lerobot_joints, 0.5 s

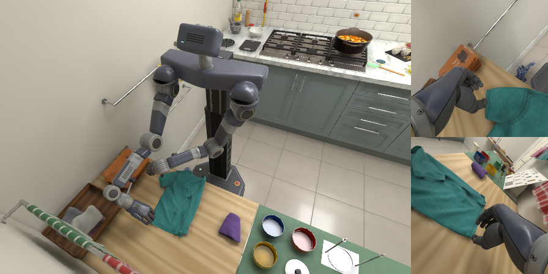R joints -3 60 19 19 23 -86 -104, 604 -87 848, -1 6 -100, -9 99 6, 25, tips 15 27 125, 21 67 125, 4 67 125, -13 67 122, -27 69 109. L joints -51 34 18 65 25 -86 -72, 373 -179 848, 0 0 -100, 29 96 0, 30, tips 15 -24 124, 21 -69 125, 4 -69 125, -13 -69 122, -28 -71 109. Torso joints 638. Base. Camera 813 411 1899, -58 -33 -75, -44 90 -6
{"right_j1.pos": -3.4, "right_j2.pos": 60.2, "right_j3.pos": 19.2, "right_j4.pos": 18.8, "right_j5.pos": 22.8, "right_j6.pos": -86.0, "right_j7.pos": -103.9, "right_grip.pos": 26, "right_thumb_x.pos": 14.9, "right_thumb_y.pos": 26.6, "right_thumb_z.pos": 124.5, "right_index_x.pos": 21.2, "right_index_y.pos": 66.6, "right_index_z.pos": 125.4, "right_middle_x.pos": 4.0, "right_middle_y.pos": 66.7, "right_middle_z.pos": 125.0, "right_ring_x.pos": -12.7, "right_ring_y.pos": 66.9, "right_ring_z.pos": 121.8, "right_little_x.pos": -27.2, "right_little_y.pos": 69.1, "right_little_z.pos": 109.3, "left_j1.pos": -50.5, "left_j2.pos": 33.8, "left_j3.pos": 17.9, "left_j4.pos": 64.8, "left_j5.pos": 25.2, "left_j6.pos": -85.6, "left_j7.pos": -71.9, "left_grip.pos": 31, "left_thumb_x.pos": 14.8, "left_thumb_y.pos": -24.3, "left_thumb_z.pos": 124.3, "left_index_x.pos": 20.9, "left_index_y.pos": -69.0, "left_index_z.pos": 125.2, "left_middle_x.pos": 3.9, "left_middle_y.pos": -69.4, "left_middle_z.pos": 125.3, "left_ring_x.pos": -12.6, "left_ring_y.pos": -69.2, "left_ring_z.pos": 121.7, "left_little_x.pos": -27.9, "left_little_y.pos": -71.3, "left_little_z.pos": 109.4, "t1.pos": 638.3, "forward.pos": 0.0, "left.pos": 0.0, "turn_left.pos": 0.0}

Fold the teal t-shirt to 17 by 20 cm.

{"right_j1.pos": -3.4, "right_j2.pos": 59.8, "right_j3.pos": 19.3, "right_j4.pos": 19.4, "right_j5.pos": 22.9, "right_j6.pos": -86.1, "right_j7.pos": -103.9, "right_grip.pos": 26, "right_thumb_x.pos": 15.1, "right_thumb_y.pos": 26.7, "right_thumb_z.pos": 124.5, "right_index_x.pos": 21.3, "right_index_y.pos": 66.5, "right_index_z.pos": 125.4, "right_middle_x.pos": 4.0, "right_middle_y.pos": 67.0, "right_middle_z.pos": 124.9, "right_ring_x.pos": -12.7, "right_ring_y.pos": 67.0, "right_ring_z.pos": 121.7, "right_little_x.pos": -27.1, "right_little_y.pos": 69.1, "right_little_z.pos": 109.2, "left_j1.pos": -55.6, "left_j2.pos": 29.8, "left_j3.pos": 21.0, "left_j4.pos": 70.9, "left_j5.pos": 21.1, "left_j6.pos": -79.1, "left_j7.pos": -59.0, "left_grip.pos": 31, "left_thumb_x.pos": 14.8, "left_thumb_y.pos": -24.4, "left_thumb_z.pos": 124.3, "left_index_x.pos": 21.0, "left_index_y.pos": -69.5, "left_index_z.pos": 125.1, "left_middle_x.pos": 3.8, "left_middle_y.pos": -69.9, "left_middle_z.pos": 125.1, "left_ring_x.pos": -12.2, "left_ring_y.pos": -69.6, "left_ring_z.pos": 121.1, "left_little_x.pos": -28.0, "left_little_y.pos": -71.2, "left_little_z.pos": 109.5, "t1.pos": 638.5, "forward.pos": 0.1, "left.pos": 0.0, "turn_left.pos": 0.0}
